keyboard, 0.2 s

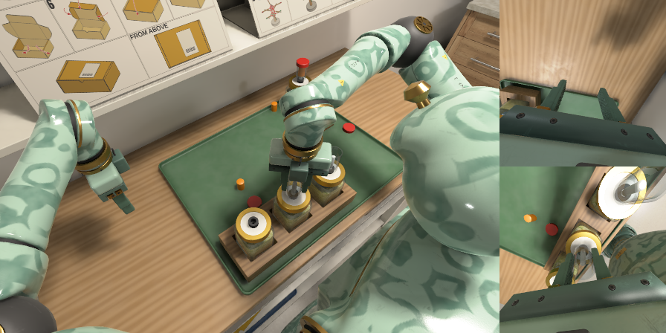R 79 487 322, 0 100 0, 99 0 -15, 33. L -294 482 300, -1 100 -1, -59 0 81, 60. Base. Camera 662, -3 79 61, 100 4 0

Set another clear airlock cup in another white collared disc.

R> x3
